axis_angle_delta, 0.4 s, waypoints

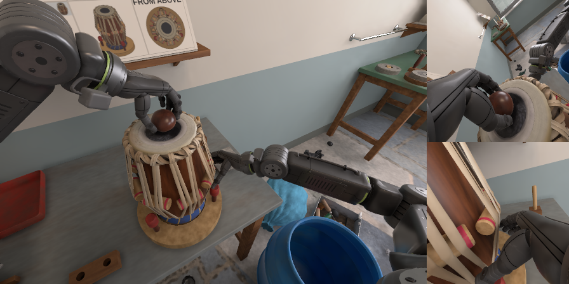R 466 -87 847, -11 82 -57, 99 14 1, 81, tips 13 -11 103, 18 89 104, 3 90 105, -10 90 102, -24 88 85. L 446 0 1071, 7 -12 -99, -50 85 -13, 42, tips 12 -12 104, 18 -65 105, 3 -68 105, -11 -63 102, -23 -62 92. Base. Head -14 43. Camera 134 -24 1289, 71 -18 -68, -24 -97 0

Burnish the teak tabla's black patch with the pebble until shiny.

right position: -0.1 0.3 0.1; rotation: -0.98 -0.19 0.06 0.2; thumb: 0.0 0.0 0.0; index: 0.0 0.0 0.0; middle: 0.0 0.0 0.0; ring: 0.0 0.0 0.0; little: 0.0 -0.1 0.1
left position: -1.0 1.9 -0.3; rotation: -0.19 0.85 0.49 0.1; gripper: 2.7; thumb: 0.2 -3.3 -1.0; index: -0.1 1.7 -0.4; middle: 0.1 1.3 -0.3; ring: 0.1 0.5 -0.1; little: 0.0 0.0 0.0
base: 0.0 0.0 0.0
